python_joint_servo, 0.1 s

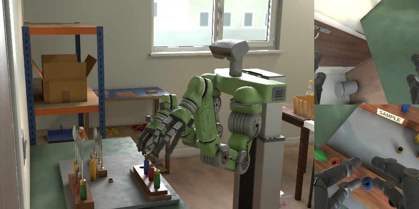R joints -35 -16 95 64 44 -127 136, 498 85 162, 55 35 -76, 54 -84 0, 14, tips 18 -15 147, 18 15 147, -18 16 147, -18 -16 147. L joints 32 25 76 62 116 158 141, 543 469 320, 66 33 -68, -29 -72 -63, 126, tips 18 74 147, 18 -74 147, -18 -74 147, -18 74 147. Torso joints 526. Base. Camera 922 1658 745, -28 -93 -22, -96 29 1
right.servo_j([-0.606, -0.288, 1.656, 1.121, 0.764, -2.217, 2.380])
right.gripper.move(0.014)
right.move_thumb(0.018, -0.015, 0.147)
right.move_index(0.018, 0.015, 0.147)
right.move_middle(-0.018, 0.016, 0.147)
right.move_ring(-0.018, -0.016, 0.147)
left.servo_j([0.566, 0.443, 1.334, 1.078, 2.032, 2.753, 2.460])
left.gripper.move(0.126)
left.move_thumb(0.018, 0.074, 0.147)
left.move_index(0.018, -0.074, 0.147)
left.move_middle(-0.018, -0.074, 0.147)
left.move_ring(-0.018, 0.074, 0.147)
torso.move(0.526)
base.move(0.000, 0.000, 0.000)

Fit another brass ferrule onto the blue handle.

right.servo_j([-0.606, -0.299, 1.644, 1.133, 0.753, -2.202, 2.371])
right.move_middle(-0.018, 0.010, 0.145)
right.move_ring(-0.018, -0.009, 0.145)
left.servo_j([0.566, 0.442, 1.334, 1.080, 2.032, 2.753, 2.460])
